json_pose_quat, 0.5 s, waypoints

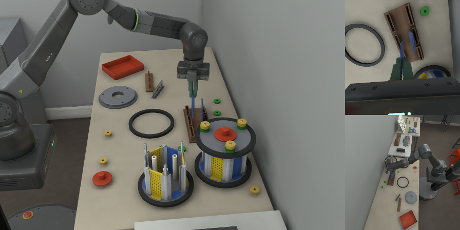R 691 145 161, 0 0 -100, 97 -25 0, 3. Base. Camera 545 -994 903, 5 81 -59, 100 -7 -2
{"arm": {"position": [0.691, 0.145, 0.161], "rotation": [0.000, -0.790, -0.613, -0.002], "gripper": 0.003}, "base": [0.000, 0.000, 0.000]}

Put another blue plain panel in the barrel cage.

{"arm": {"position": [0.604, -0.021, 0.235], "rotation": [-0.001, -0.749, -0.663, 0.000], "gripper": 0.000}, "base": [0.000, 0.000, -0.001]}
